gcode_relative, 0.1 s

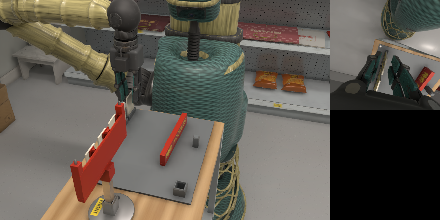R 347 -125 77, 0 0 -100, 0 100 0, 30. Camera 1124 212 588, -79 -23 -56, -28 96 0

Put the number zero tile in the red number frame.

G91 G1 X0.1 Y-0.4 Z-0.1 A0.0 B0.0 C0.0 S0.0
